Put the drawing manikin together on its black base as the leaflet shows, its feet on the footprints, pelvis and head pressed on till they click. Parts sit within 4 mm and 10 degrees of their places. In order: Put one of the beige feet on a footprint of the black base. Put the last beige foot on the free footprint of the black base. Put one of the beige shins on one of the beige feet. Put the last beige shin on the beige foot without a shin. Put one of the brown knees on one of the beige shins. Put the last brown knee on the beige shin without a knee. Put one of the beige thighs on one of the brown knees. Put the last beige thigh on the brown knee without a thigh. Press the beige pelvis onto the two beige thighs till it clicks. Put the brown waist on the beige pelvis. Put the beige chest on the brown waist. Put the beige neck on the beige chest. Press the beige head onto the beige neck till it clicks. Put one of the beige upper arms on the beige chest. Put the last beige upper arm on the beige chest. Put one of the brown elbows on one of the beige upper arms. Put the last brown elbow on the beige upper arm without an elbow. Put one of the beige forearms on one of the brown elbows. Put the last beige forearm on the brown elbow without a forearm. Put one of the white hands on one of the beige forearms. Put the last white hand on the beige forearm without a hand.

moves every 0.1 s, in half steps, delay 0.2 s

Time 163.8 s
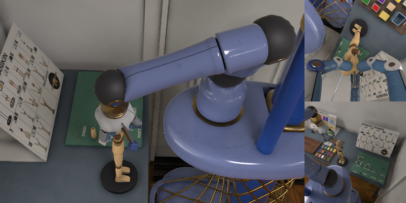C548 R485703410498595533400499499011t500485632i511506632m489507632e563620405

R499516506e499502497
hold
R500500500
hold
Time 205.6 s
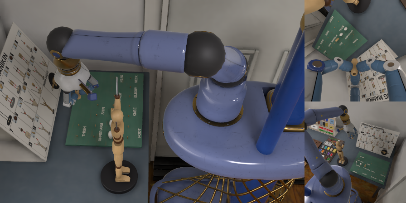C548 R457705440500597526403506478009t500486631i510506632m490506632e536628402

R555446418506492496500
R555444419506492496500
R555442419506492496500
R555444419506492496500e555502490
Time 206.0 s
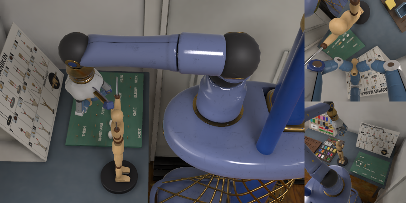C548 R468693424499595530404508473009t500486631i510506632m490506632e551626400

R554448421508490497500e549506489
R552454425506490496500e543506493
R542472442503494497500
R529492465
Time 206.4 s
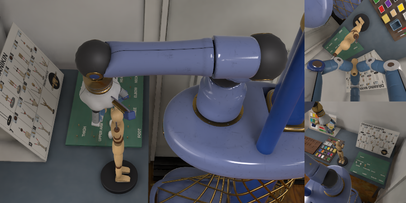C548 R480681407498594534406510467009t500486631i510506632m490506632e563626398

R515500483
R505500494501500498500
hold
hold
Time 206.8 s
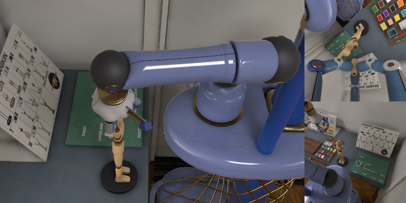C548 R485679401498593535407511465009t500486631i510506632m490505632e565627398

R499514506
R499526511499498502500
R499526511
R501520507
